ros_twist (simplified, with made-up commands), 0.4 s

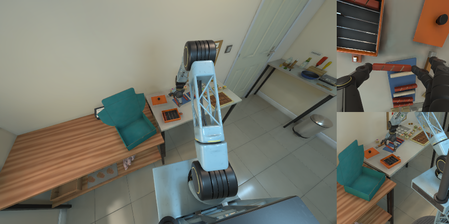R 820 -86 91, 15 2 -99, 97 17 15, 102, tips 0 -66 176, 30 101 173, 0 59 178, -30 110 169. Camera 15 187 918, 62 -14 -77, -22 -98 0

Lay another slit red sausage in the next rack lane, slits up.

twist: {linear: {x: -0.139, y: 0.180, z: 0.002}, angular: {x: 0.03, y: -0.31, z: -0.32}}
gripper: {position: 0.101}
thumb: {thumb_x: 0.000, thumb_y: -0.002, thumb_z: 0.000}
index: {index_x: 0.000, index_y: 0.029, index_z: -0.017}
middle: {middle_x: 0.000, middle_y: 0.006, middle_z: 0.000}
ring: {ring_x: 0.000, ring_y: 0.014, ring_z: -0.012}
